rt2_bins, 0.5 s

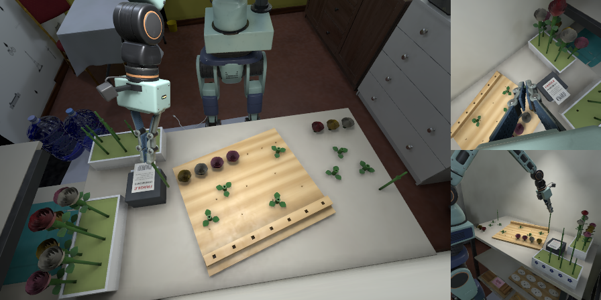R 633 -225 1087, 50 -17 -85, -32 -95 0, 4. Base. Camera 904 -18 1524, -53 -3 -85, 2 100 -5

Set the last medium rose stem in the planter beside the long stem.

0 52 75 136 127 127 124 255 128 128 128
